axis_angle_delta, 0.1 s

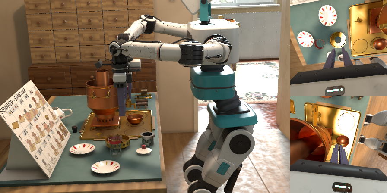R 445 99 157, 0 0 -100, -100 1 0, 5. L 459 360 165, 0 0 -100, 0 -100 0, 27. Base. Camera 353 1909 675, 1 -96 -28, -100 0 -4

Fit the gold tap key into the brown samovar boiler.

right position: 0.0 0.0 -0.2; rotation: -0.49 -0.87 0.06 0.2; gripper: 1.9
left position: 0.0 0.0 0.0
base: 0.0 0.0 0.0
